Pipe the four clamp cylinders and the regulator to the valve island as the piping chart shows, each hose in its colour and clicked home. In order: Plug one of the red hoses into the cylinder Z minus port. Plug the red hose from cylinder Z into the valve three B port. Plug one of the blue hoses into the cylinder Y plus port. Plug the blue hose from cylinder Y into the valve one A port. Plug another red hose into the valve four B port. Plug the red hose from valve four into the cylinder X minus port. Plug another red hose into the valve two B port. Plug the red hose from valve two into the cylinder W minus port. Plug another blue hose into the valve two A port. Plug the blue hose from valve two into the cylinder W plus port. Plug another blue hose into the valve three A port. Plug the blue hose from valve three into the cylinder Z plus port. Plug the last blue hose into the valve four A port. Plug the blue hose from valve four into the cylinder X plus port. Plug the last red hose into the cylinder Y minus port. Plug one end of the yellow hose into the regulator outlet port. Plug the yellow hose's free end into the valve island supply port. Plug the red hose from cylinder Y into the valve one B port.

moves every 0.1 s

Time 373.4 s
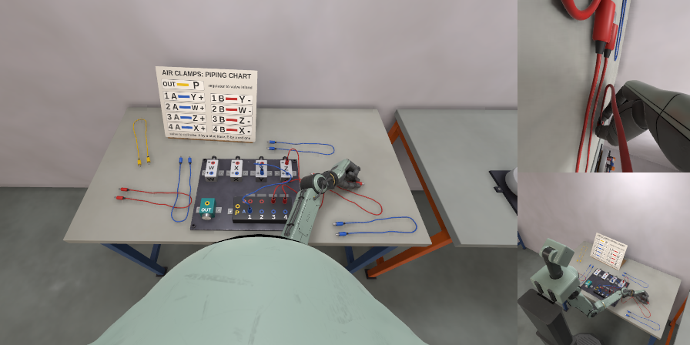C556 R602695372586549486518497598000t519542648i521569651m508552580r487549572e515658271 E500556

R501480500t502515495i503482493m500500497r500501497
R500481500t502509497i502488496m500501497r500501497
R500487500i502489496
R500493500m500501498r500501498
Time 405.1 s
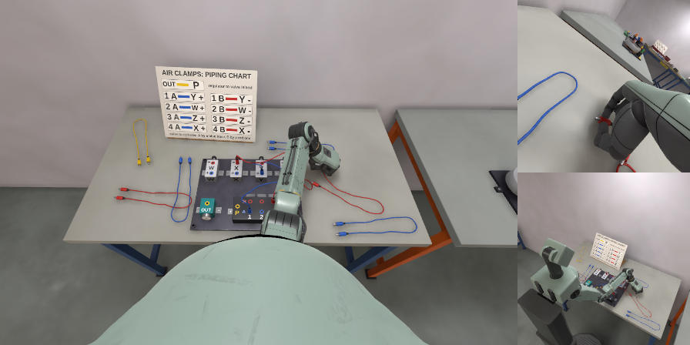C556 R569698388499600500599501489001t523541628i525568630m508554576r487551567e518643302 E500556

R502505502500507499500
R501504501
hold
hold
hold
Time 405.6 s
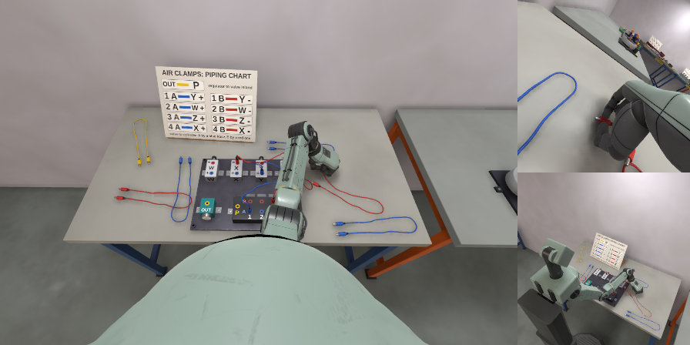C556 R570699388500600500599500486001t523541628i525568630m508554576r487551567e518641305 E500556

Rt500505498i500495498
Rt499500500i500499500
Rt500499500i500501500
hold
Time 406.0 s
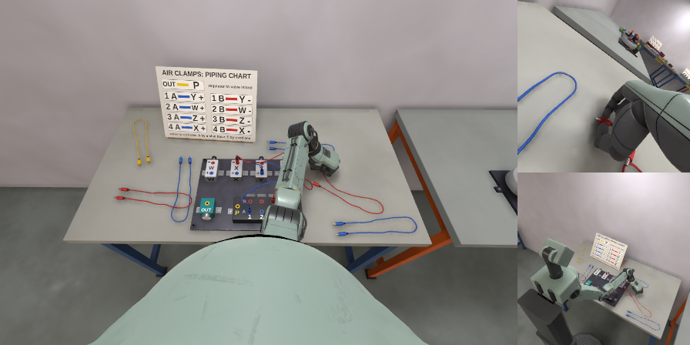C556 R570699388500600500599500486003t522539628i525569630m508554576r487551567e518641305 E500556

Rt500499499i500501499
Rt500499499i500501499
Rt501495501i500505500m500500501r500500501
Rt501492501i499510500m500499506r500498506
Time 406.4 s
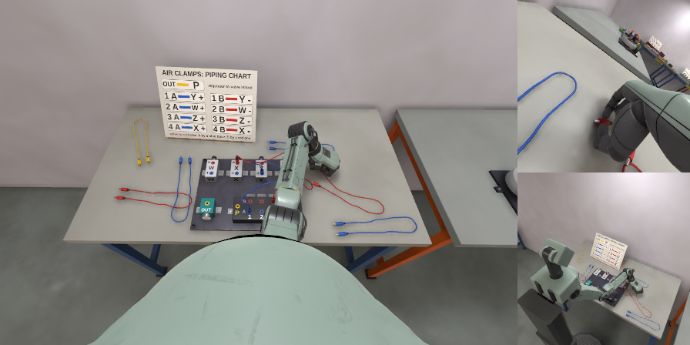C556 R570699388500600500599500486008t523536628i525573630m508554576r487551567e518641305 E500556

Rt500494501m500499507r500499507
Rt499498500i498505500m500500507r500500508
Rt499501500m499500507r500499507
Rm499499506
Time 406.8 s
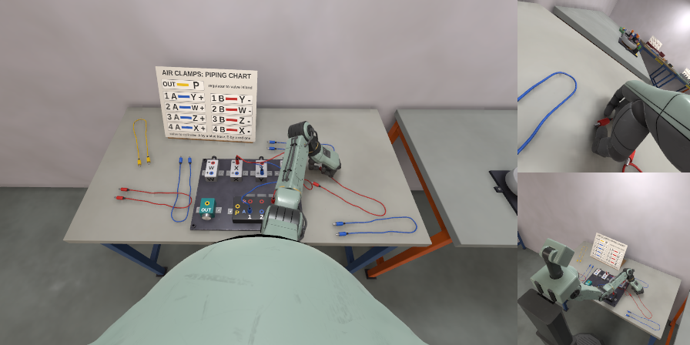C556 R570699388500600500599500486014t522533628i523580630m508553586r487549577e518641305 E500556

Rt500501500m500499505
Rm500500502r500500501
R500497500m500500501r500500501
R500492500
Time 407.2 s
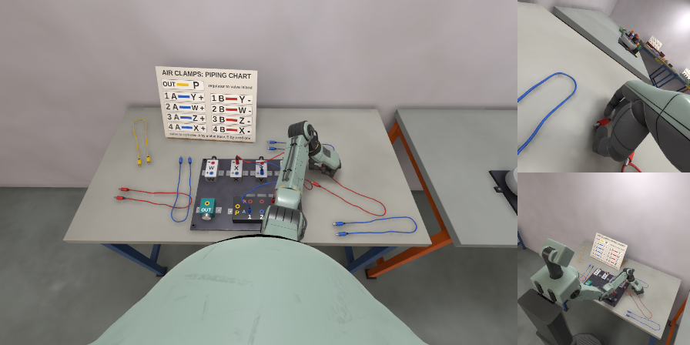C556 R570698388500600500599500486013t522533628i523580630m508552589r487549579e518641305 E500556

R499486498m500500501
R499479495
R499476492
R499475490
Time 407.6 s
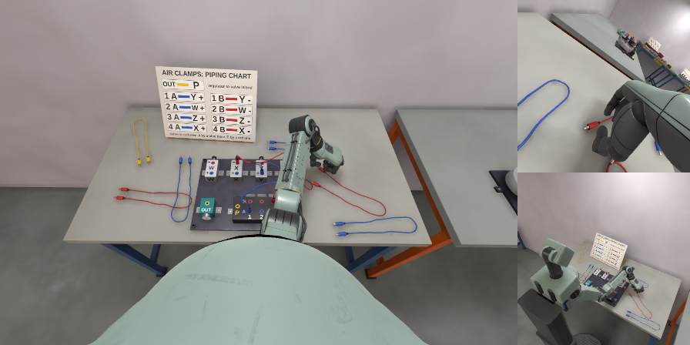C556 R569690386500600501599500486013t522534628i523580630m508552590r487549580e518642303 E500556

R499479490
R499486492
R499493496
R499497499
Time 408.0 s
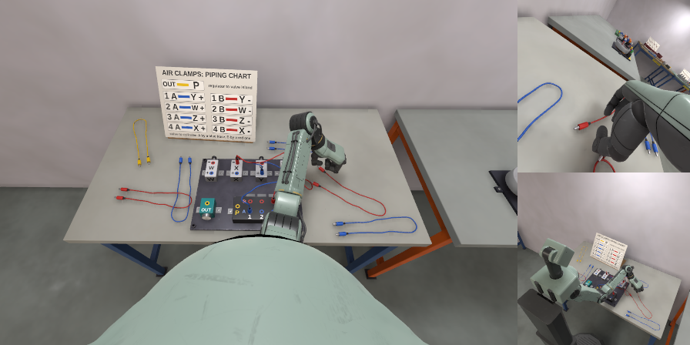C556 R569683383500600500599500486013t522534628i523580630m508552590r487549580e517644301 E500556

hold
hold
hold
R500500500499498501500
R501500501499494501500
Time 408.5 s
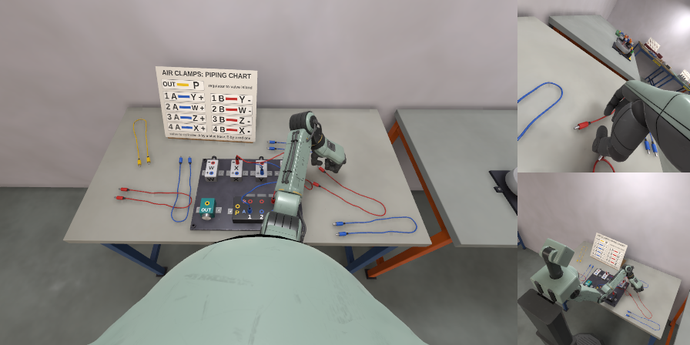C556 R569683383500600500599500487013t522534628i523580630m508552590r487549580e518644301 E500556

R501499501499490500500
R500499501498486500500
R499499502497481500500
R500499503496478499500
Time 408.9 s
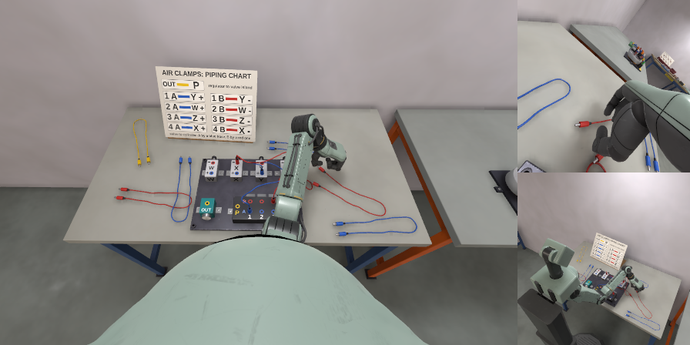C556 R569683383500600496600501509013t522534628i523580630m508552590r487549580e518646298 E500556

R500499503496476499500
R499499502496475499500
R500498502497475498500
R500499502497474498500
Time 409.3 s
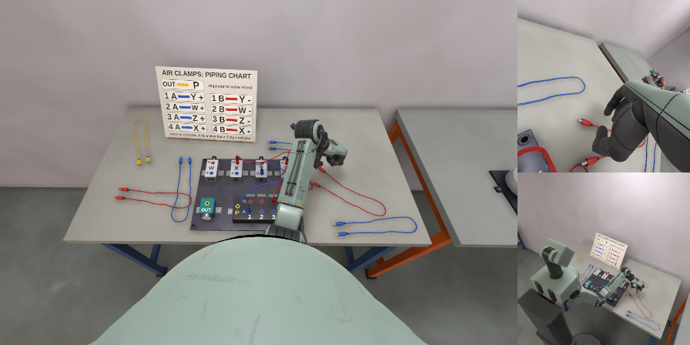C556 R569682384505599490589500546013t522534628i523580630m508552590r487549580e518649293 E500556

R499499502497474498500
R499499502497475498500
R499499502497475497500
R498497503498475497500
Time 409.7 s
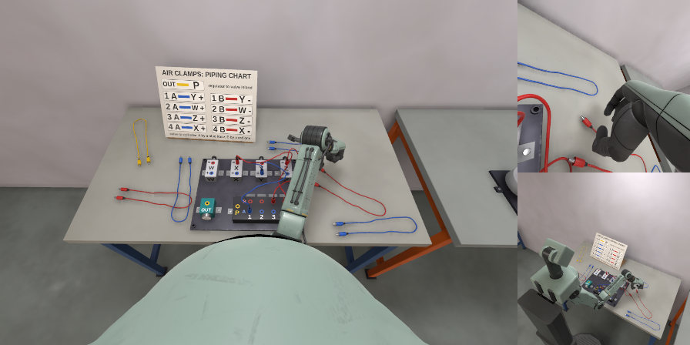C556 R569682385512599488568501574013t522534628i523580630m508552590r487549580e519651289 E500556

R499495502498475497500
R499495502498474497500
R499494502499474496500
R499493502499475496500
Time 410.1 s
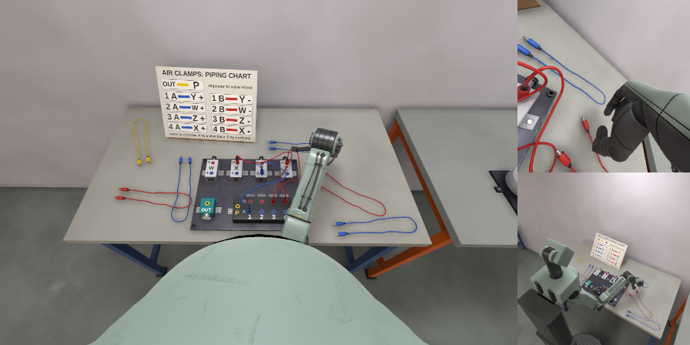C556 R569679387523597493529500596013t522534628i523580630m508552590r487549580e520652286 E500556

R499493502499475496500
R499495502500474496500
R499498502500474497500
R500500502500475497500
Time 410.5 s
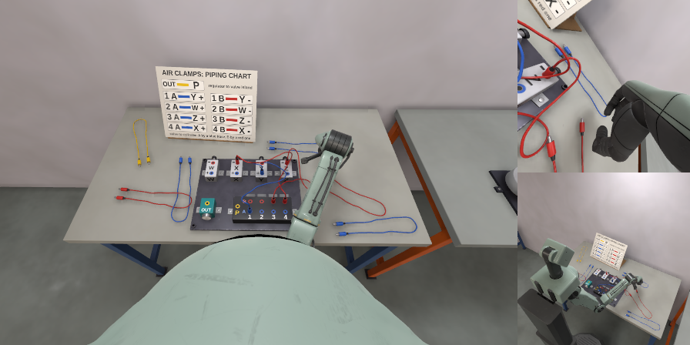C556 R569677388531595503489501599013t522534628i523580630m508552590r487549580e524652285 E500556

R500501501501475496500
R499503500502475496500
R500503500502475497500
R501503501502474497500
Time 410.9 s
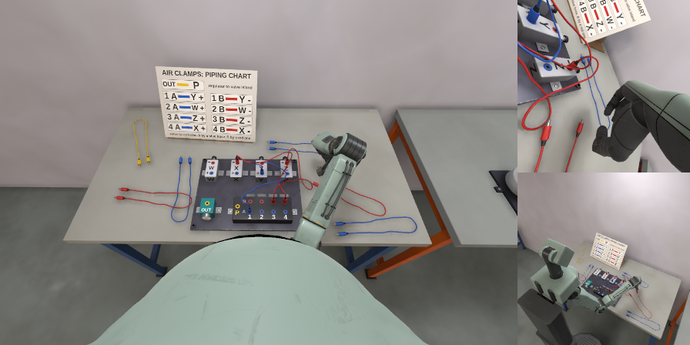C556 R568678389533593518452500588013t522534628i523580630m508552590r487549580e527651285 E500556

R501502501502474497500
R501502500502475497500
R501504500503475498500
R502506501503475498500
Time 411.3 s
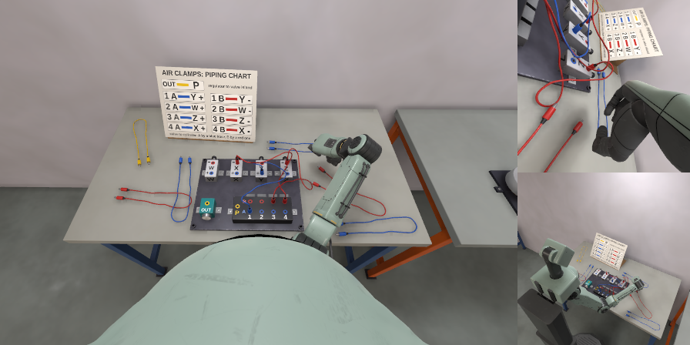C556 R568679390527590534421500562013t522534628i523580630m508552590r487549580e533648287 E500556

R502507501503475498500
R502508501504476498500
R502509500503480499500
R501509500502484500500
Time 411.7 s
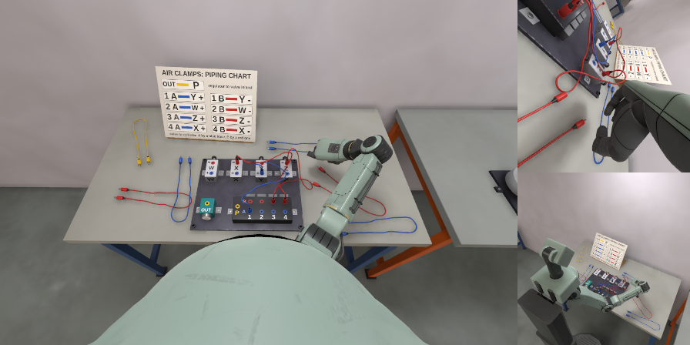C556 R569682391515587546405501530013t522534628i523580630m508552590r487549580e539643292 E500556

R501506500502489500500
R501504500501494500500
R500502500500497500500
hold
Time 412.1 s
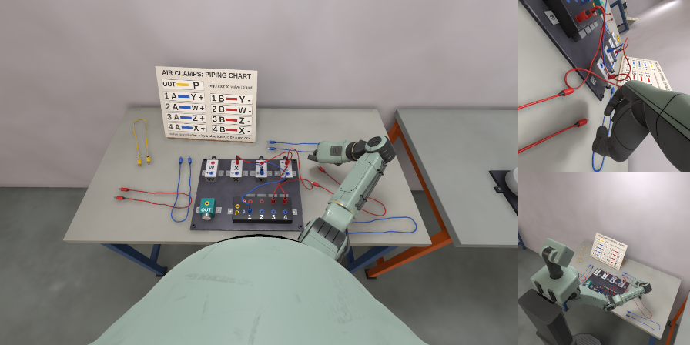C556 R569684391509586550402500519013t522534628i523580630m508552590r487549580e542640294 E500556

hold
hold
hold
R500502500499498500500
R500505500499495500500
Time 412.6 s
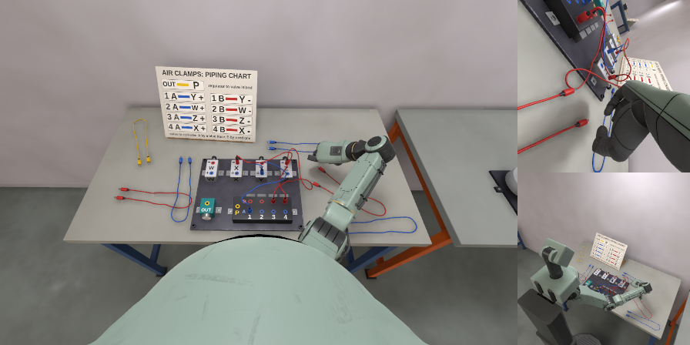C556 R569685391509587549402500517013t522534628i523580630m508552590r487549580e542640295 E500556

R501508501499491500500
R502512501498487500500
R502515501498485500500
R501516501499486500500
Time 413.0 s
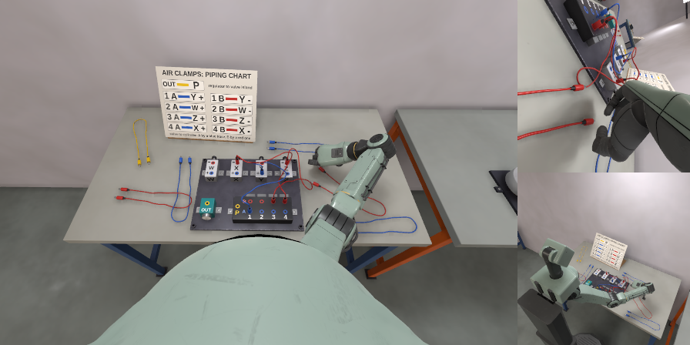C556 R569690392500588548400500499013t522534628i523580630m508552590r487549580e547632301 E500556

R500515500500489500500
R500514500500492500500
R500512500501496499500
R500509500502499499500
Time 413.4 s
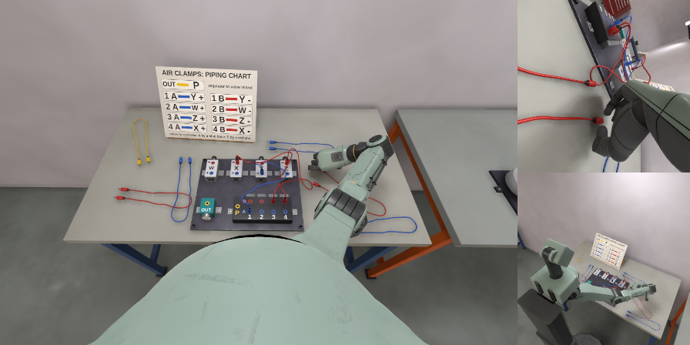C556 R569697392494587549401501486013t522534628i523580630m508552590r487549580e551625306 E500556

R500507499
hold
R500501500500500500500
hold
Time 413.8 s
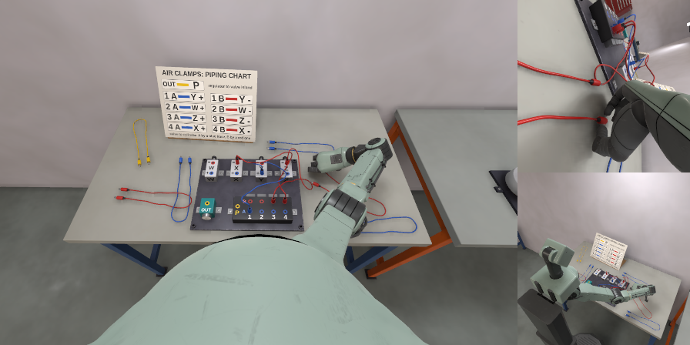C556 R569699392494587549401501486013t522534628i523580630m508552590r487549580e551625306 E500556

hold
hold
R500501500
R500502500
hold
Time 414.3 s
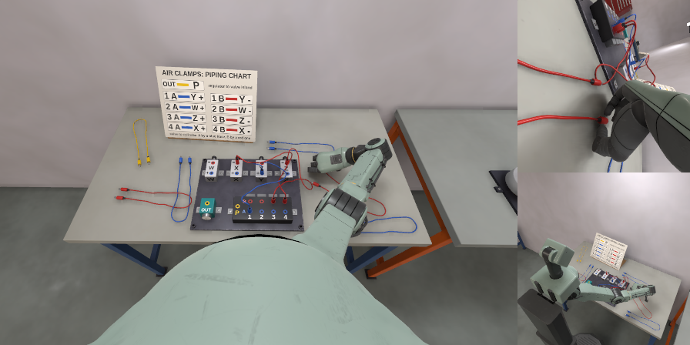C556 R569699392494587549401501486013t522534628i523580630m508552590r487549580e552625307 E500556

Ri500500501
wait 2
Rt500503500i500497500
Rt500504500i501495500
Rt500504500
Ri501496500
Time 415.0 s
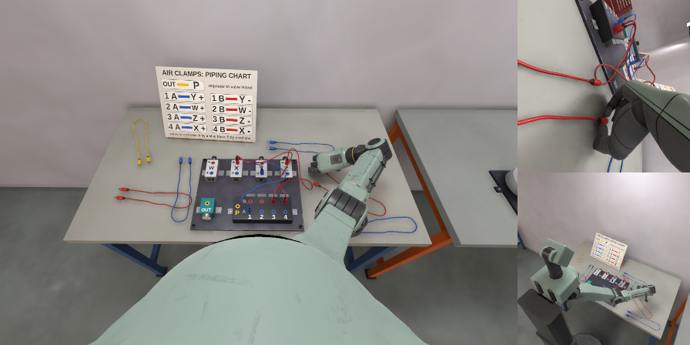C556 R569699392494587549401501486008t522537629i524576630m508552590r487549580e552625307 E500556

Rt500502500i500496500
Ri500496501
Rt500502500i500496501
Rt500502500i501496501
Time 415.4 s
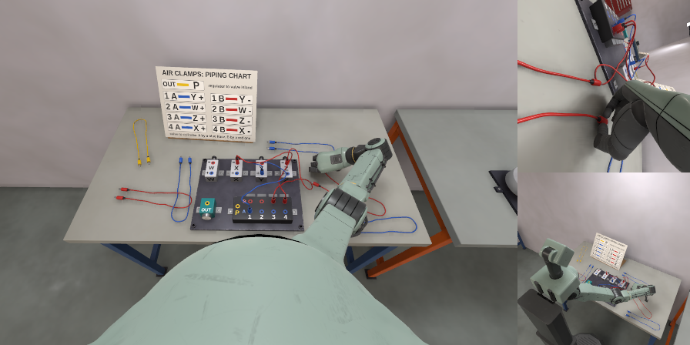C556 R569699392494587549401501486004t522539629i524572631m508552590r487549580e552625307 E500556

Rt500499500i500499500
Rt500502498i500497498m500500499r500500499
Rt501506497i501494497m500499496r500500496
Rt501509496i502491496
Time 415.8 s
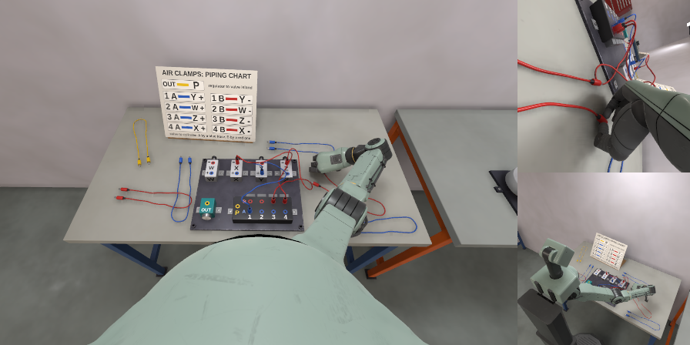C556 R569699392494587549401501486001t523541627i525569629m508552587r487549577e552625307 E500556

Rm500500496r500500496
Rt500508497i501491496m500500496r500500497
R500499500i501491496m500500496r500500497
R500495500t501508497m500500496r500500497
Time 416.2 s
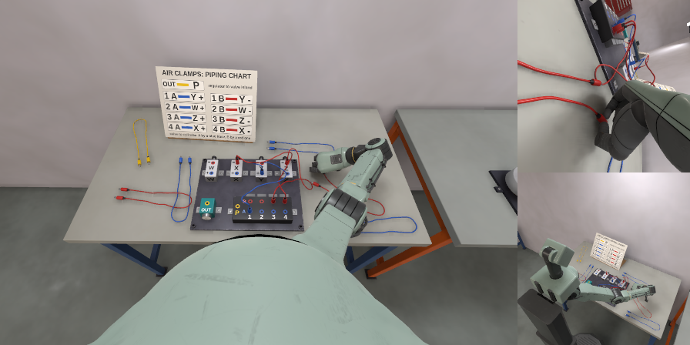C556 R569698392494587549401501486000t522542627i524569630m508552582r487549573e551625306 E500556

R500489500t501505499i501494497m500500496r500501497
R500483500t501502500i501496498m500500496r500501497
R500483500m500500496r500501497
R500487500t500503499m500501497r500501497
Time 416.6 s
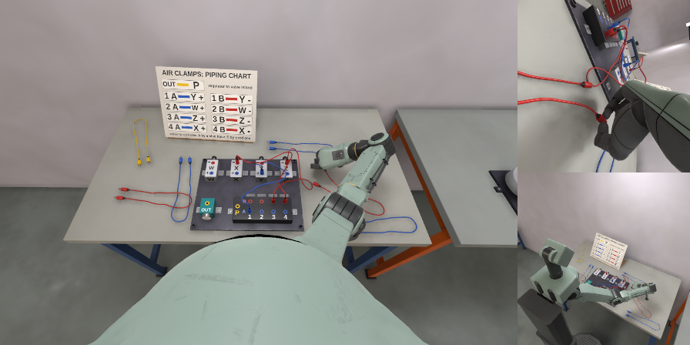C556 R569692392494587549401501486000t523541628i525569631m508552577r487550569e550627305 E500556

R499493500
R500497501m500502499r500502498
hold
hold
hold
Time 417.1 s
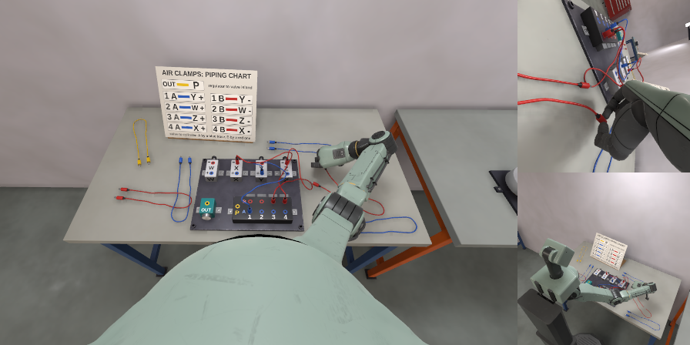C556 R569691392494587549401501486001t522541628i525569631m508554576r487552567e550627305 E500556

R500496499
R500490499
R500484499501502501500
R500478499501504501500
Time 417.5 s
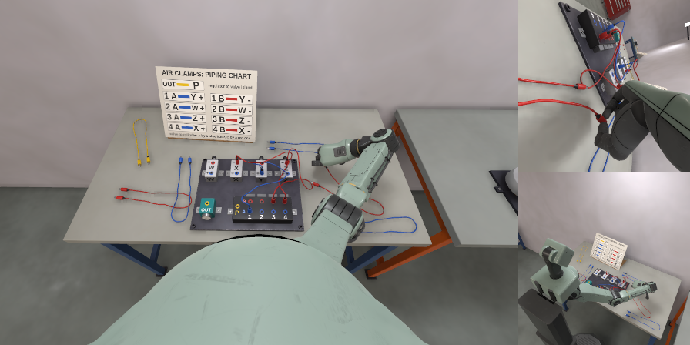C556 R569686391494586550401500487001t522541628i525569631m508554576r487552567e550629304 E500556

R502470498502507501500
R503465496503511501500
R503465494504514502500t501504499i501494497
R504466494505516502500t501505498i501493496
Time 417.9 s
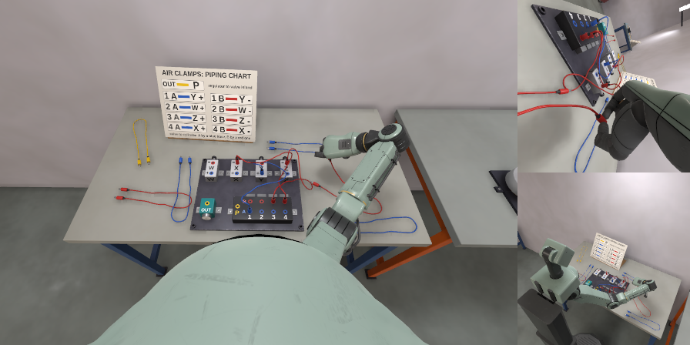C556 R570674390500585553400500500001t522541628i525569631m508554576r487552567e547636297 E500556

R504466493506518502500t501507498
R504465493507521502500t501508497i502492495
R505464493507523501500i502491495
R505462492508523501500t500510496i502489494
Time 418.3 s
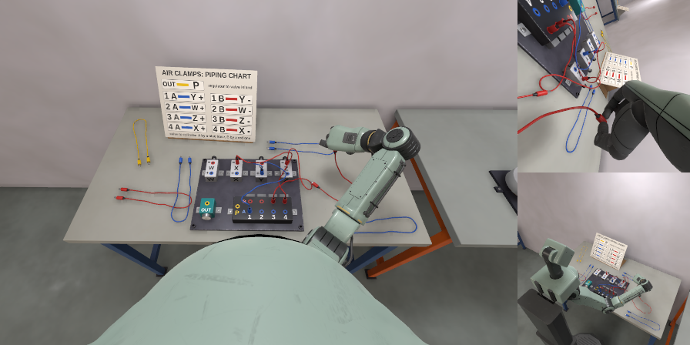C556 R573656387517579559406495534001t523542628i525569631m508554576r487552567e542644288 E500556

R505460492508524500500
R505460493508525499500
R504460494508525498500
R504461494507524497500
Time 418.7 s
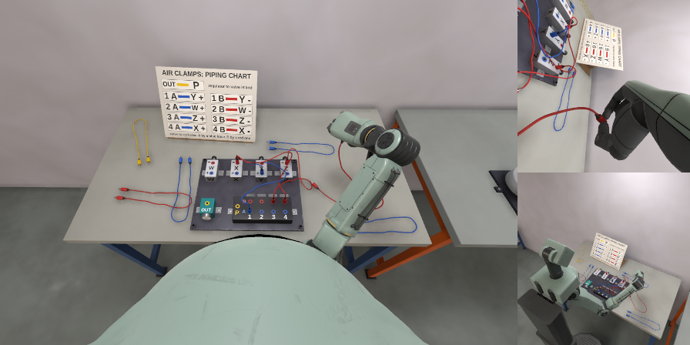C556 R576638384540572557425490565000t522542628i524569631m508554576r487552567e535649282 E500556

R505460494507525496500
R505461494507525496500
R504461495506524496500
R504461496506524495500
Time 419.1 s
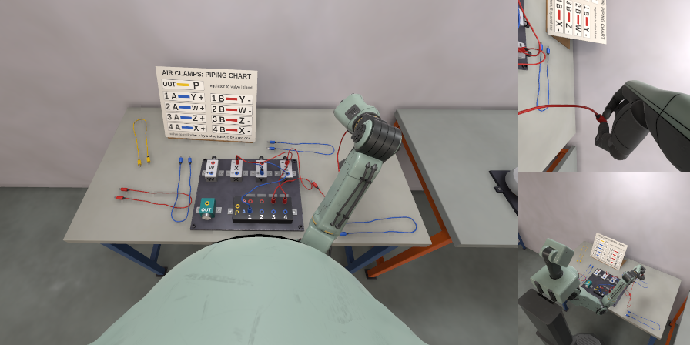C556 R579620380563564544453486587000t522542628i524569631m508554576r487552567e531650285 E500556

R505462496505524494500
R505463496504524494500
R505464497503524493500
R505464497503524493500
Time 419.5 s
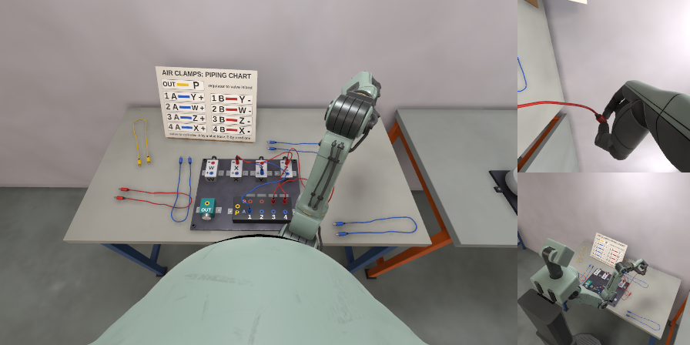C556 R582603377580556522486481597000t522542628i524569631m508554576r487552567e526646295 E500556

R505464498502524493500
R506463498502524493500
R506463498501524493500
R506463498500523493500
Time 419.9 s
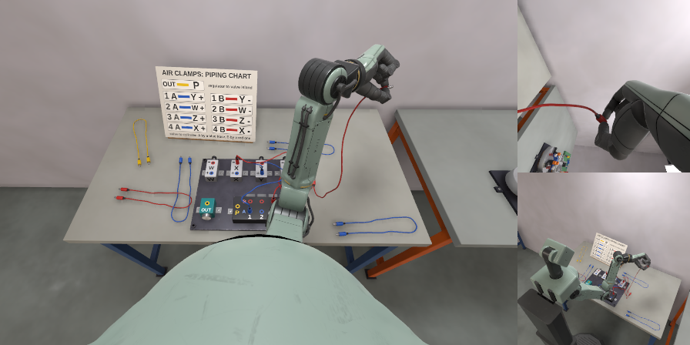C556 R586586375587548493520477595000t522542628i524569631m508554576r487552567e521637309 E500556

R506462498500522493500
R505463499499519493500t502509497
R504465499499514495500
R503467499499509497500
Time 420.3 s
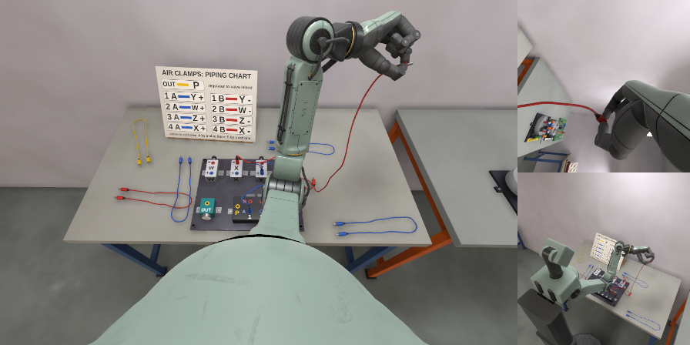C556 R588570372586541469544474586000t523542628i524569631m508554576r487552567e519625322 E500556

R501469500499505498500t501506498i502491495
R500470500t500503499i501494496m500500499
R500471500
R500470500
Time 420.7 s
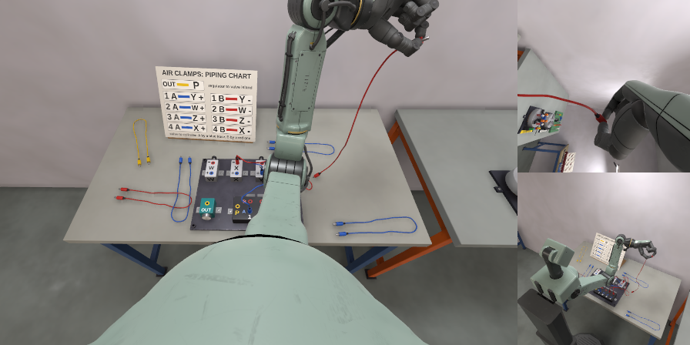C556 R588558372585539465547474584001t523542629i524569631m508554576r487552567e519615329 E500556

R500468500
R500466500
R500464500
R500462500
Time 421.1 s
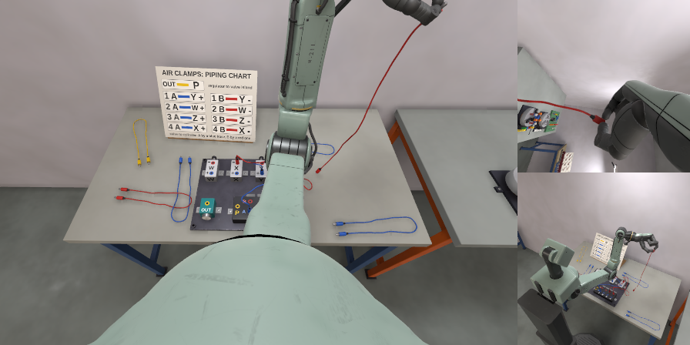C556 R588541372585539464547474584001t523541629i525568630m508554575r487552567e521602336 E500556

R500460500t500505498m500500501
R500460500i501495498
R500462499t500506497i501494497
R500468499t501507497i501493497
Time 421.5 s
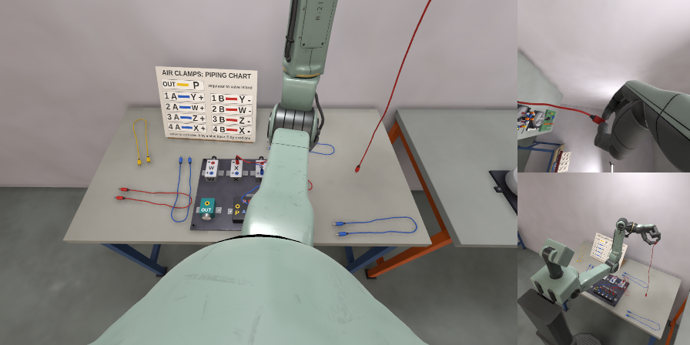C556 R588523372585539464547475584001t522541629i525568630m508554576r487552567e522587341 E500556

R500474500t501508497i502492496
R500481500
R500488500t501505498i501496498m500500499
R500494500t500504498
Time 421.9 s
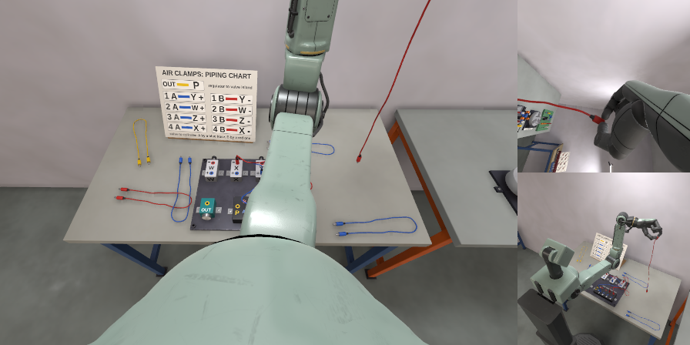C556 R588515372585539464547474584000t523541629i525567630m508554576r487552567e522578343 E500556

hold
hold
hold
hold
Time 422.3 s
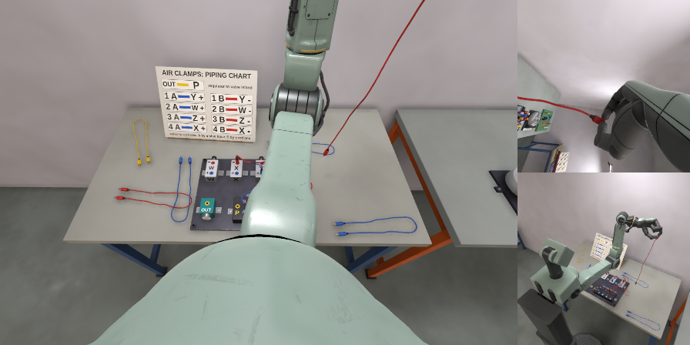C556 R588514372585539465547474585001t523541629i525567630m508554575r487552567e522578343 E500556

hold
hold
hold
hold
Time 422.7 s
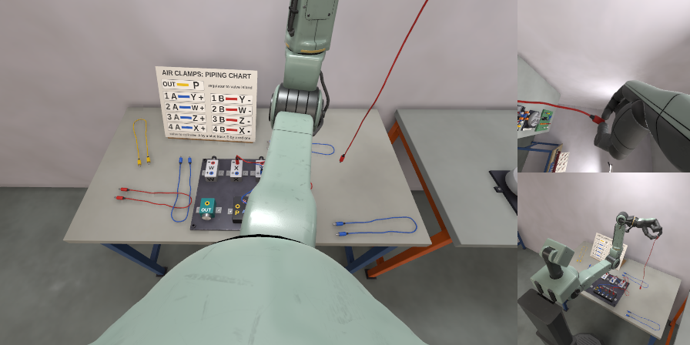C556 R588514372585539465547474585001t523541629i525568630m508554575r487552567e522578343 E500556

hold
hold
hold
hold
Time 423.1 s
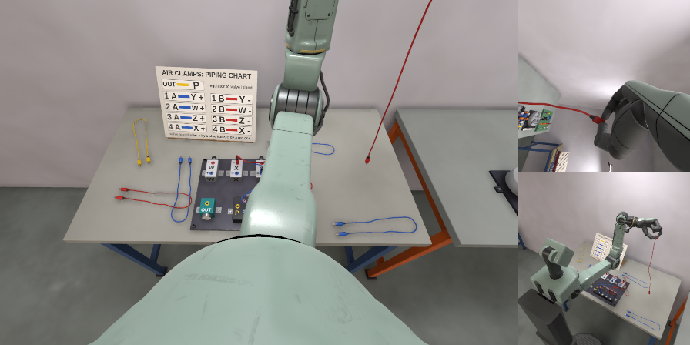C556 R588514372585539465547474585001t523541629i525568630m508554575r487552567e522578343 E500556

hold
hold
hold
hold
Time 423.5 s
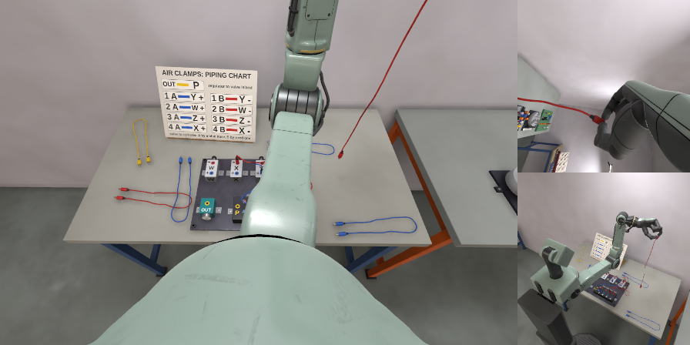C556 R588514372585539465547474585001t523541629i525568630m508554575r487552567e522578343 E500556

hold
hold
hold
hold
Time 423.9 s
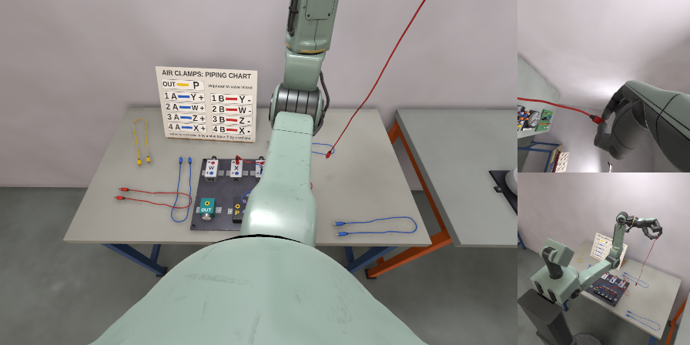C556 R588514372585539465547474585001t523541629i525568630m508554575r487552567e522578343 E500556

hold
hold
hold
hold
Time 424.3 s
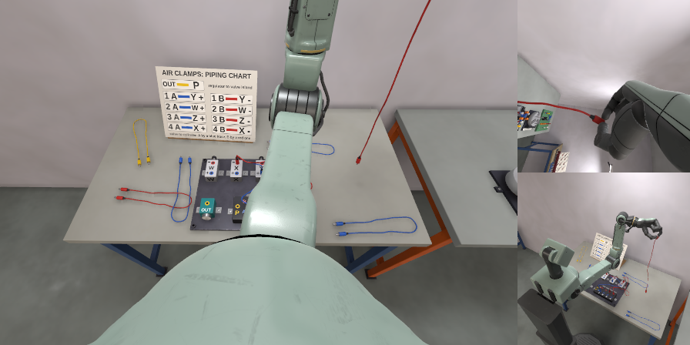C556 R588514372585539465547474585001t523541629i525568630m508554575r487552567e522578343 E500556

hold
Rt500505497m500500501
hold
hold
